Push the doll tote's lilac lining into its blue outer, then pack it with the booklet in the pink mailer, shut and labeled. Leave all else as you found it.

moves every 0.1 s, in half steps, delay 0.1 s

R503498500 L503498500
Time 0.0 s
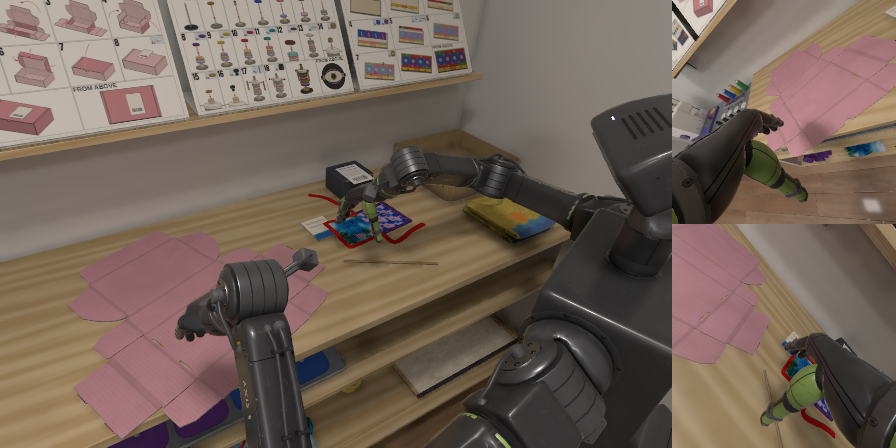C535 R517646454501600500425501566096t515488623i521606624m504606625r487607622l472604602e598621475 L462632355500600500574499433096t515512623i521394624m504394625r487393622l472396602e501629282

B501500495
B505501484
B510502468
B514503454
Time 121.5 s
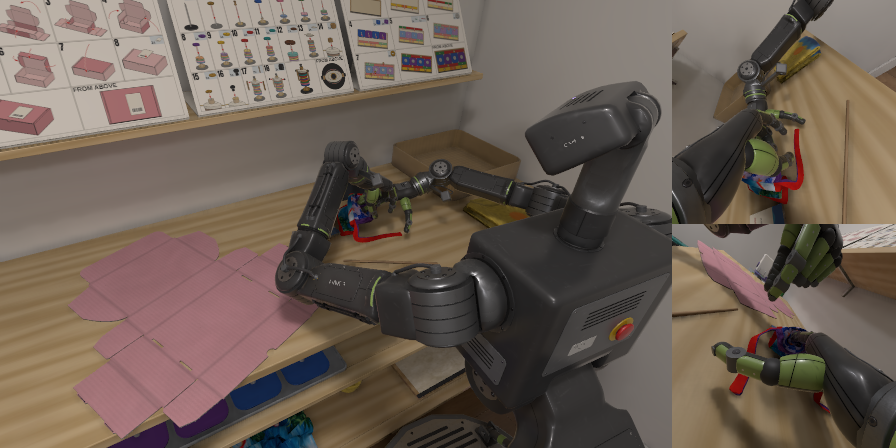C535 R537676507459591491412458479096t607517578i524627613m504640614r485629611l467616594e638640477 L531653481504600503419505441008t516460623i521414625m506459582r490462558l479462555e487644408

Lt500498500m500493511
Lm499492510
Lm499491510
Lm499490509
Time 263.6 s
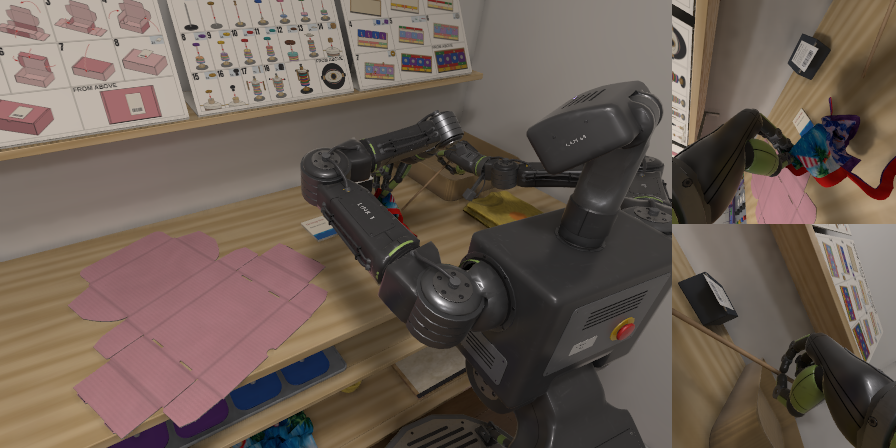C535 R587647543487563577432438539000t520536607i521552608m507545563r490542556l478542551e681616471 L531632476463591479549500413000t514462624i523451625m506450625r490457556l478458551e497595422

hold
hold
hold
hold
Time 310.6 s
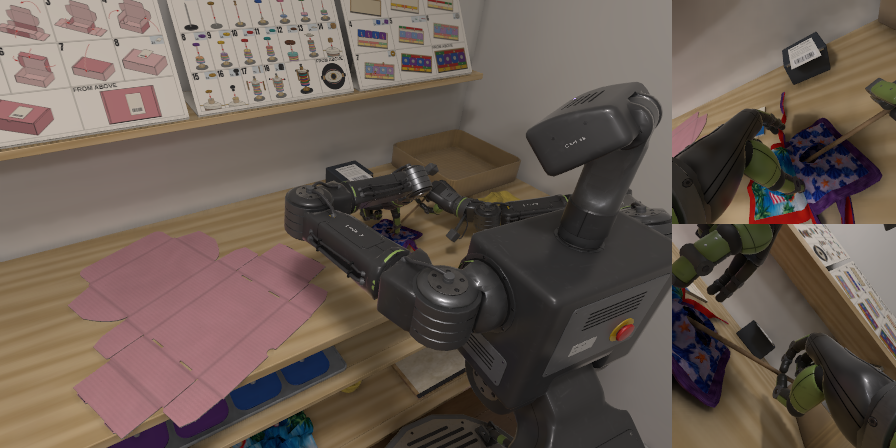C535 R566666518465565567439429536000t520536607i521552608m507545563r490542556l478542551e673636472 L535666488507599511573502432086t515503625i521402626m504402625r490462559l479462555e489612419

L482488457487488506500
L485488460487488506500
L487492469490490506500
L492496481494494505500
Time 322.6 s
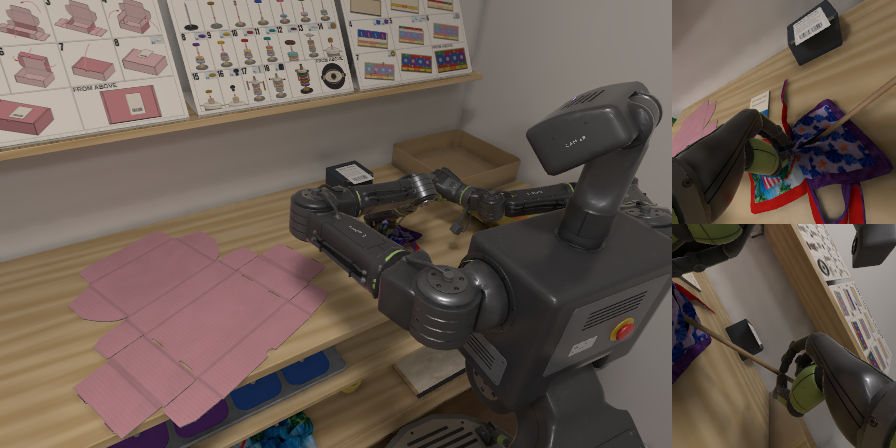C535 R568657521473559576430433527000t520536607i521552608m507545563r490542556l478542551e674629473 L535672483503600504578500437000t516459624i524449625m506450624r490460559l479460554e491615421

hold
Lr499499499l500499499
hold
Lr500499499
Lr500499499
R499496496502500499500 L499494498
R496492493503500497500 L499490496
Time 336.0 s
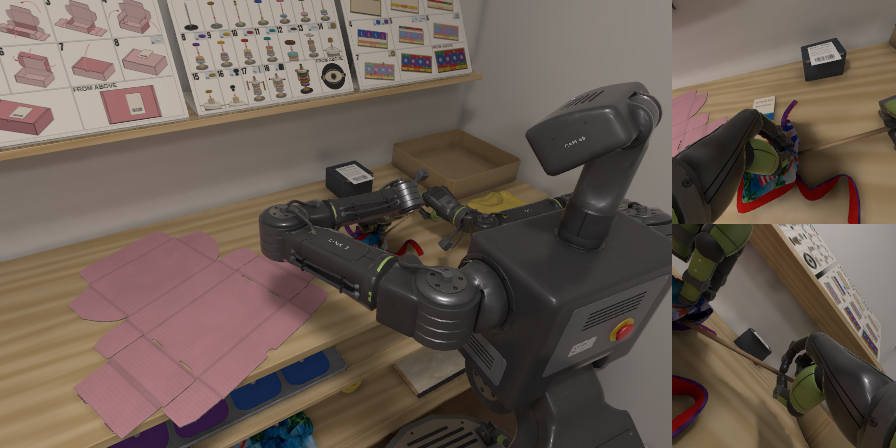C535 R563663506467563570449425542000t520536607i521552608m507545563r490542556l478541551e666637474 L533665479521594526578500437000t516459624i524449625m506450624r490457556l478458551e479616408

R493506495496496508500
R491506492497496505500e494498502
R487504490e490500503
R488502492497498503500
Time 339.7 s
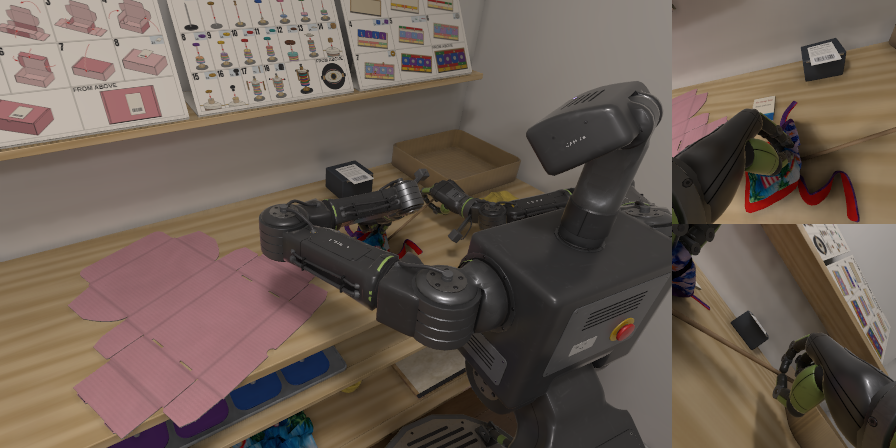C535 R573664515477566571439433543000t520536607i521552608m507545563r490542556l478541551e674630473 L533665479521594527578500437000t516459624i524449625m506450624r490457556l478458551e479616408

R527490517500504494500
R527490517499504496500e517480496
R527492517500502494500
R527492517500502494500
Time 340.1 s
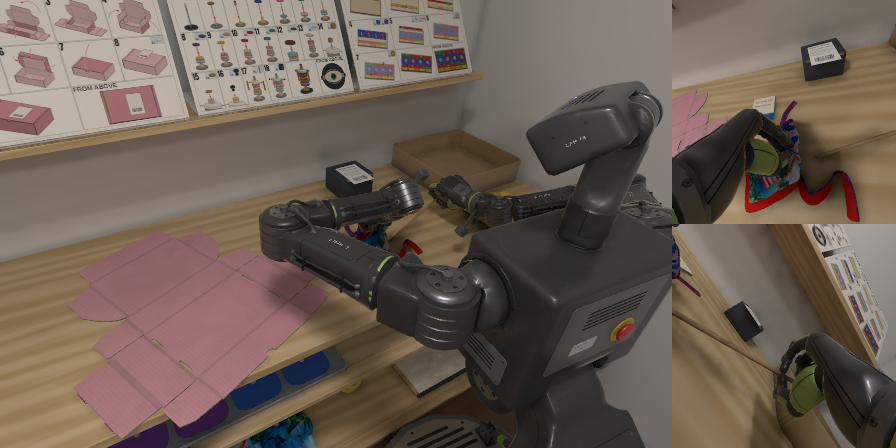C535 R579662520481567572438435544000t520536607i521552608m507545563r490542556l478542551e679626471 L533665479521594526578500437000t516459624i524449625m506450624r490457556l478458551e479616408

R527494517500504494500
R527492517499504496500
R528490518499504496500
R527486517499504496500
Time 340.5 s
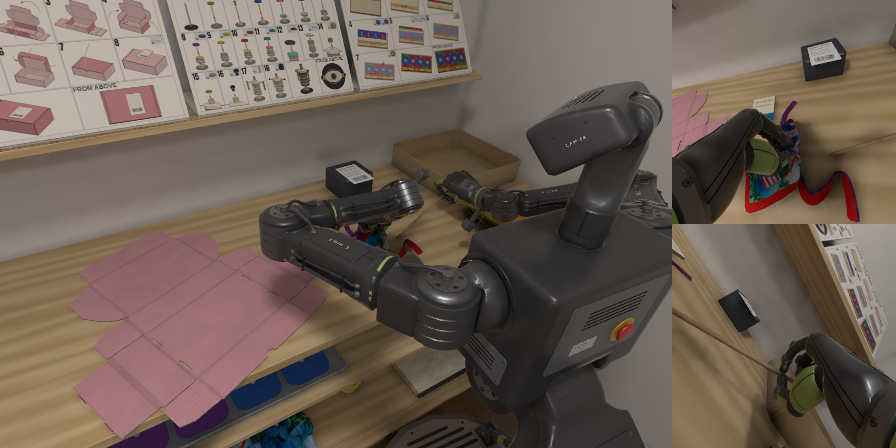C535 R586661524486568572437438546000t520536607i521552608m507545563r490542556l478541551e683624469 L533665479521594526578500437000t516459624i524449625m506450624r490457556l478458551e479616408

R528480515496504495500
R527470514493506495500
R527464514491508495500
R527462514489508496500
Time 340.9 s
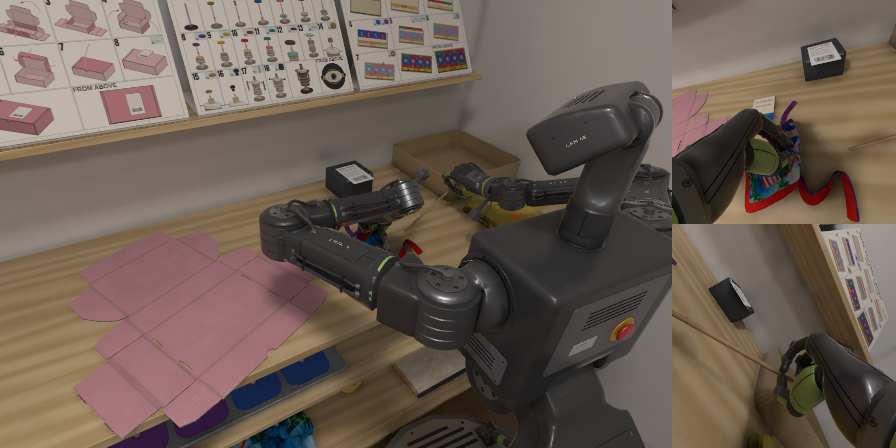C535 R591657527490571570436442551000t520536607i521552608m507545563r490542556l478541551e686621468 L533665479521594526578500437000t516459624i524449625m506450624r490457556l478458551e479616408

R522468510492506496500e513472494
R514478504496504498500e506476498
R507488502e502492499
hold
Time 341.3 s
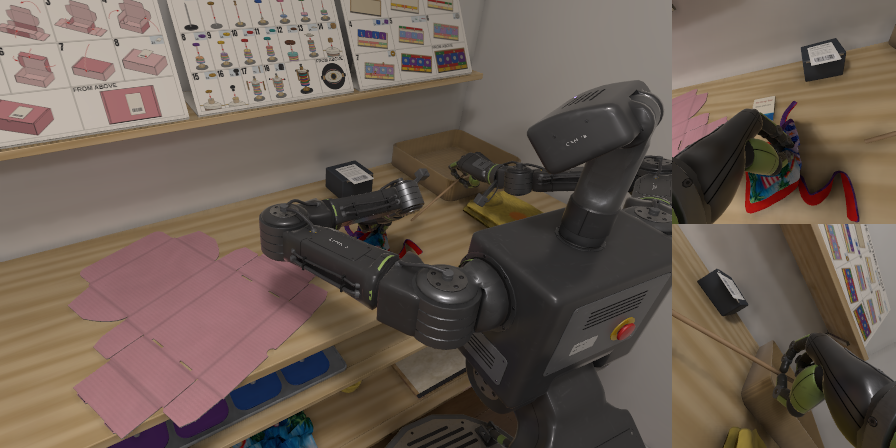C535 R596651529494575566438446556000t520536607i521552608m507545563r490542556l478542551e688615467 L533665479521594527578500438000t516459624i524449625m506450624r490457556l478458551e479616408

hold
R499498498500500500500
hold
R500496497
R505498496497502500500 L499492498502502499500
R510502494493506501500 L499486498503502497500
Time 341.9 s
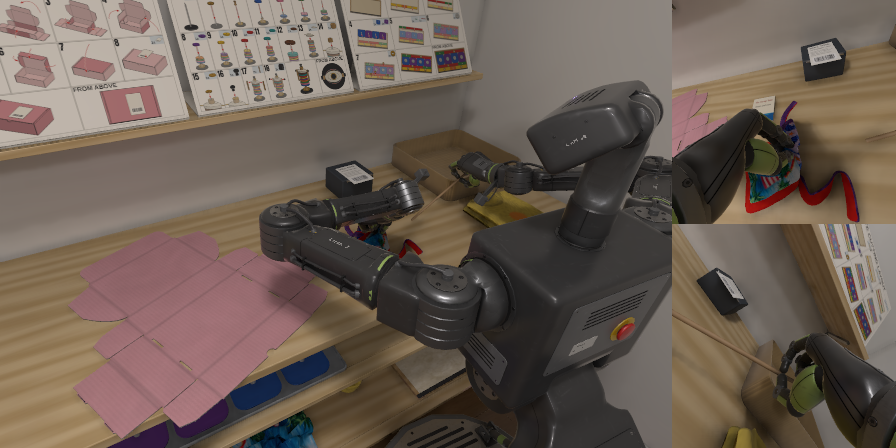C535 R596651530495575566438446556000t520536607i521552608m507545563r490542556l478541551e688615467 L533665479521594526578500438000t516459624i524449625m506450624r490457556l478458551e479616408

R519508492487512503500 L497476500506502495500
R528512490483516504500 L498468501508502494500
R532512489483518504500 L498462501509502492500
R532512489481518505500 L497462503511504491500
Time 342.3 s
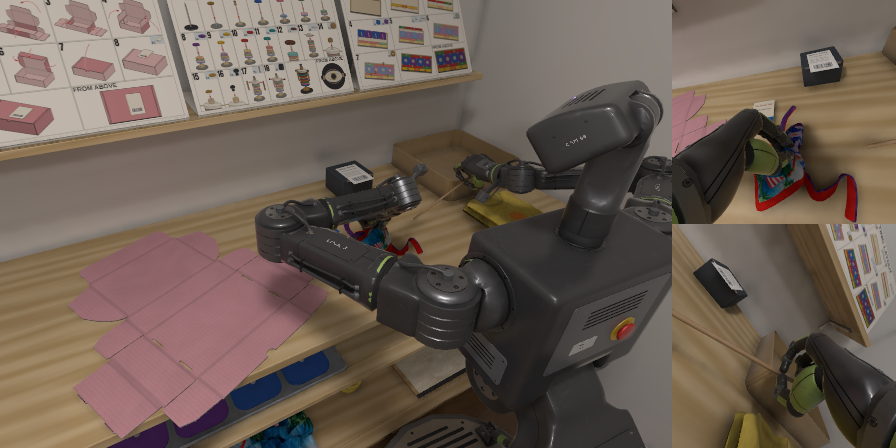C535 R601654528499582558445451568000t520536607i521552608m507545563r490542556l478542551e690615465 L533659480525592530577500436000t516459624i524449625m506450624r490457556l478458551e476615405

R528512490483516504500 L497464505512506490500e486490480
R522510492486512502500 L501468510512508487500
R513506494491508502500 L500476516516510481500
R506500498496504501500 L501480523520512478500
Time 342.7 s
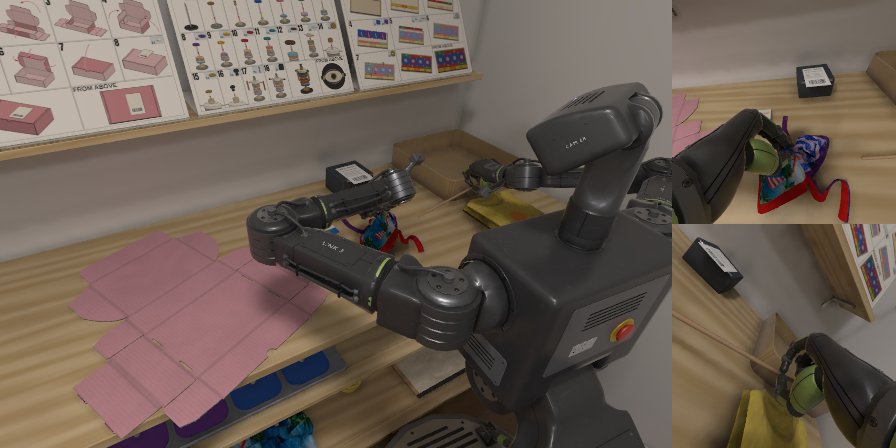C535 R607657526502588548454458579000t520536607i521552608m507545563r490542556l478542551e692615464 L533652482535586537574499432000t516459624i524449625m506450624r490457556l478458551e473614400

L501484526522514476500
L501482526522516476500
L501484526522516476500
L502484527523516475500
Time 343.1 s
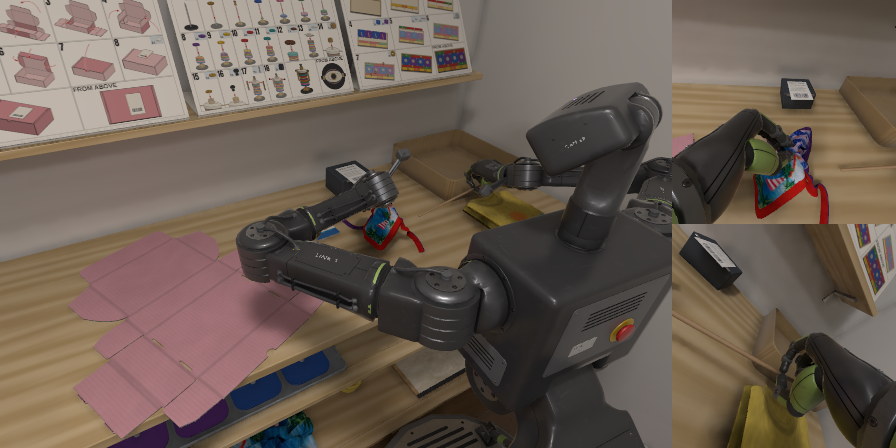C535 R608658526502589546455459580000t520536607i521552608m507545563r490542556l478541551e692615464 L534649488551574544567498425000t516459624i524449625m506450624r490457556l478458551e471619395

L501486526522516476500e495522481
L501486523519514479500e497516487
R500498497 L501488517514510483500
L501492510511506488500
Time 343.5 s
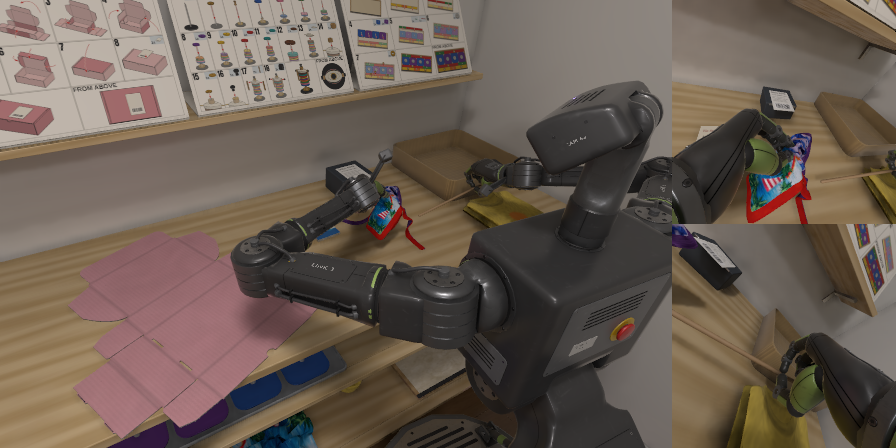C535 R608657526502588547455459580000t520536607i521552608m507545563r490542556l478542551e692615464 L535645495569555547556500417000t516459624i524449625m506450624r490457556l478458551e469624391

hold
L500498500
hold
hold
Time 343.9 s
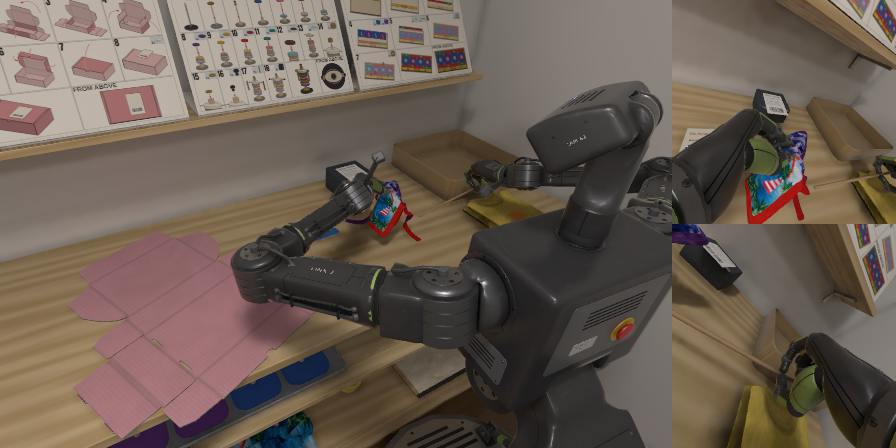C535 R608657525502589546455459580000t520536607i521552608m507545563r490542556l478542551e692615464 L536644496572550548555500416000t516459624i524449625m506450624r490457556l478458551e469625391

hold
hold
hold
hold
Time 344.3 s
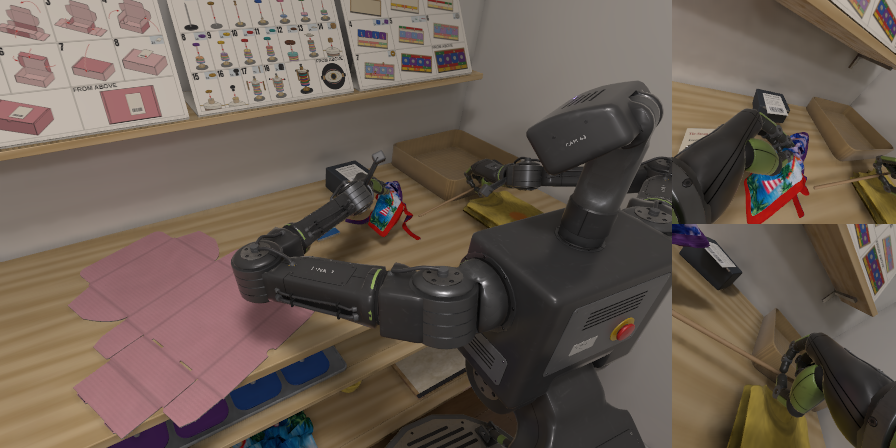C535 R608658525502589546455459580000t520536607i521552608m507545563r490542556l478542551e692615464 L536644496572550548555500416000t516459624i524449625m506450624r490457556l478458551e469625391

hold
hold
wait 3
R497500484497502500500
R493506464492506499500
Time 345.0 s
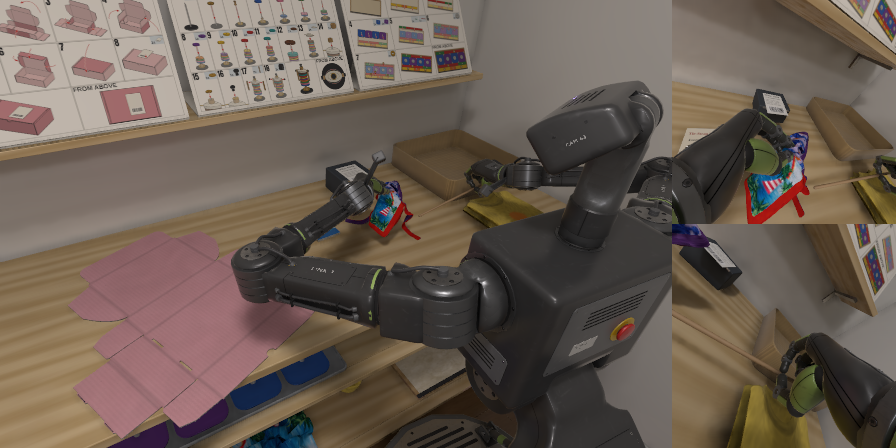C535 R608658525502589546455459580000t520536607i521552608m507545563r490542556l478541551e692615464 L536644496572550548555500416000t516459624i524449625m506450624r490457556l478458551e469625391

R487512441486510499500
R483516420483514499500e477498519
R481518409479516497500e469496526
R480520405476516497500e458496530
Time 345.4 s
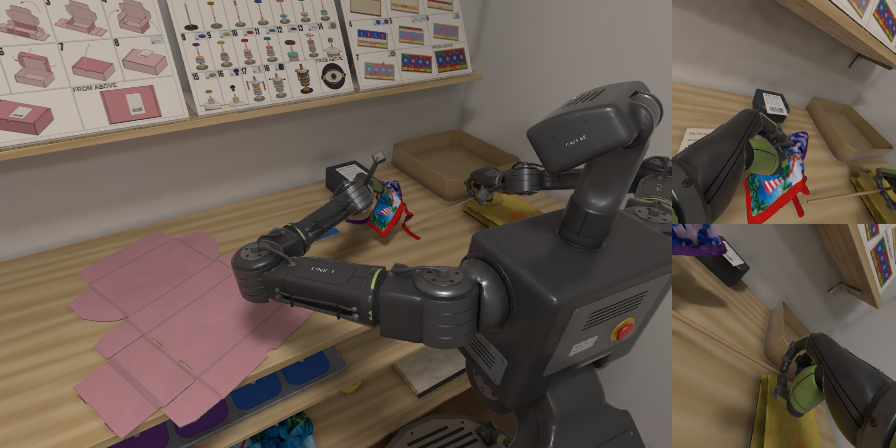C535 R605660513506592538461467586000t520536607i521552608m507545563r490542556l478541551e689615466 L536644496572550548555500416000t516459624i524449625m506450624r490457556l478458551e469625391

R477520404477518498500
R474520407479520500500
R469520414482522500500
R461520420484524503500
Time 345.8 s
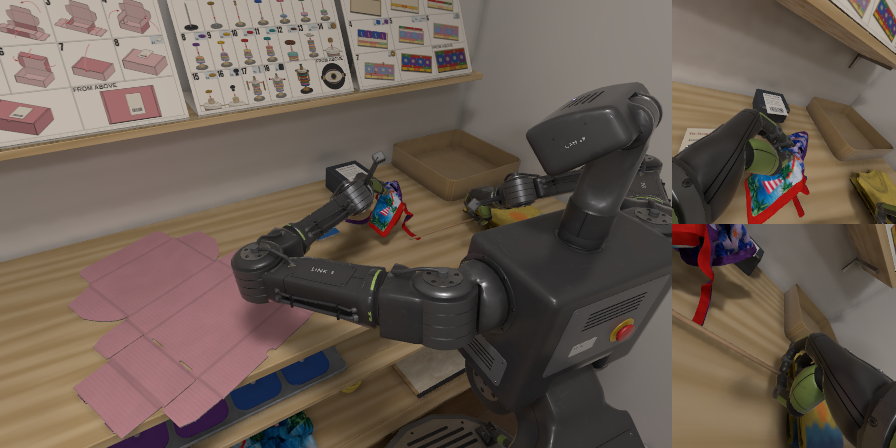C535 R600666490511598519475484595000t520536607i521552608m507545563r490542556l478541551e674617475 L536644496572550548555500416000t516459624i524449625m506450624r490457556l478458551e469626391

R455522425485524504500e398512534
R452522428487524503500e390494530
R452518436490524503500e389478523
R450518443491522502500e392480515
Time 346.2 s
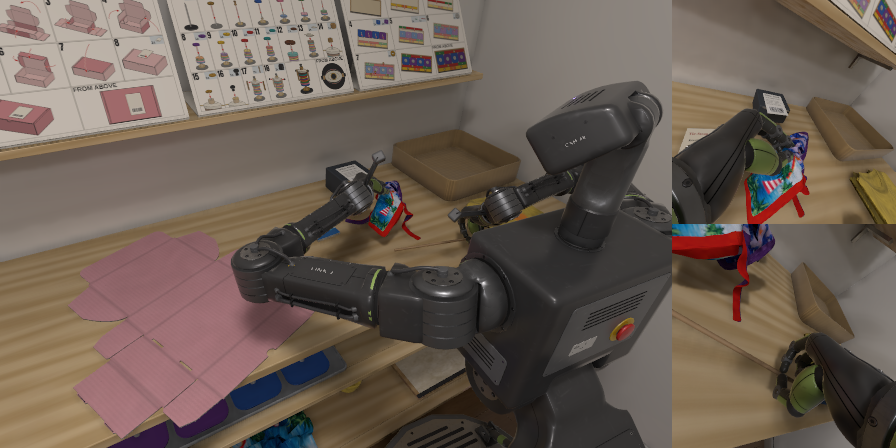C535 R590671473510599508493493600000t520536607i521552608m507545563r490542556l478541551e651616482 L535644496572550548555500416000t516459624i524449625m506450624r490457556l478458551e469625391

R444516458491516502500e403476506
R440512475494510502500e413468500 Le500502500
R436508486497506503500e422458495 L502496499
R433510491497504503500e426458489
